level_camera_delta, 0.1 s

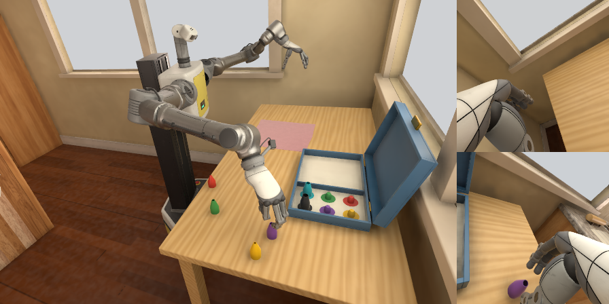R 71 524 519, 0 100 -1, 41 0 -91, 39, tips 14 23 134, 26 79 135, 7 78 135, -11 44 71. L 352 356 1520, 0 100 0, -99 0 15, 104, tips 9 10 133, 25 -112 135, 6 -113 135, -11 -113 131. Base. Camera 601, -5 51 86, 100 9 0

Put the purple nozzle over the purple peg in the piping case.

R503528497500500500508t499496500i500504500m500504500r500501499 L500500499500500500500 B500500500
